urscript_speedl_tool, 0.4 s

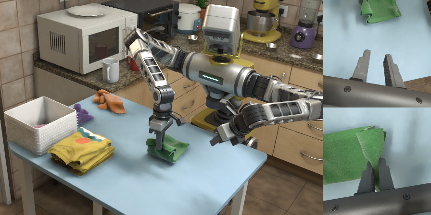R 43 835 1316, -1 100 -2, -42 -2 -91, 9. L 229 716 1173, -36 76 53, 83 0 56, 26. Base. Camera 906, 3 46 89, 100 -6 0

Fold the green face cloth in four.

speedl(in_tool([-0.003, -0.108, -0.018, -0.40, -0.01, 0.00]), a=5) # right
rq_move(244) # right
speedl(in_tool([0.000, 0.000, 0.000, 0.00, 0.00, 0.00]), a=5) # left
rq_move(196) # left
set_base([0.000, 0.000, 0.000])
